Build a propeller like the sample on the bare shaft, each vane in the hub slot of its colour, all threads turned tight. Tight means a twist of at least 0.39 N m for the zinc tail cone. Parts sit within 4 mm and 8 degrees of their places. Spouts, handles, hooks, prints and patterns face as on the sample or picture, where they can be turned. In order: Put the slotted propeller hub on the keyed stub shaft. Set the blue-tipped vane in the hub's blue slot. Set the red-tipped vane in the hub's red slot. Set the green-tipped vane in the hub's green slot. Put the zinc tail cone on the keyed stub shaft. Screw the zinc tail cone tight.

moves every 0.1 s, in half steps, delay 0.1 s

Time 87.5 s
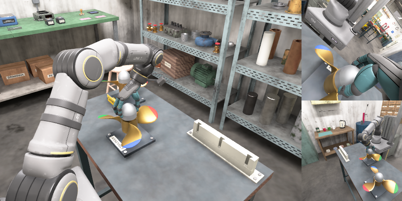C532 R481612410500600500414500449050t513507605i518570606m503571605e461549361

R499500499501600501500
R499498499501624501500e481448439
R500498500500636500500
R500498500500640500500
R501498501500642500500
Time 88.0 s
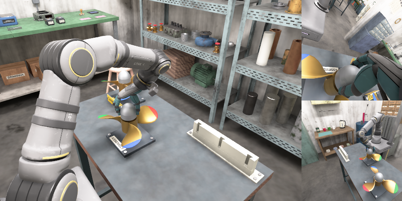C532 R480612410500600500402500519050t512507605i519569606m504571605e459540351

R503498500501642501500
R504500499500642500500
R504500499500636500500
R504500499500614500500
R506498497501588499500t503523497m500489499
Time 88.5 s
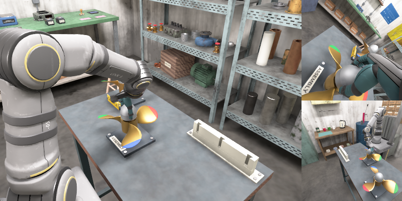C532 R480612410500600499471501596050t511508604i519570605m504572605e453530328

R506498497501570499500
R504500499501564499500
R504500499500564500500i498482498m500488498
R504500499499564499500
R504500499499564499500
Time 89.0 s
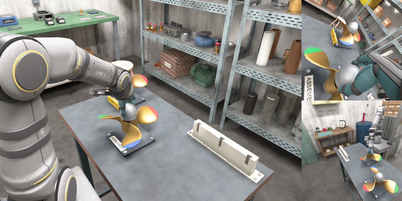C532 R480612411500600500530500595050t513509605i519571605m504573606e451529319

R506500497499564499500
R506500497499574499500
R506500497499598499500
R506500497497620497500
R507498496497634497500
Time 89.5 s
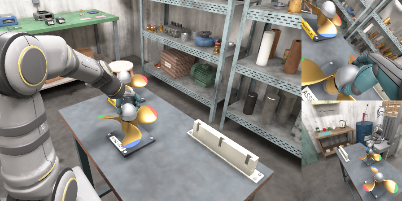C532 R480612411499600500576501565050t514509605i518572605m504572605e450529323

R507500496497640497500
R506500494499644499500e488538612
R504500493497644500500t498523496
R503500494496644499500
R503500494496638499500
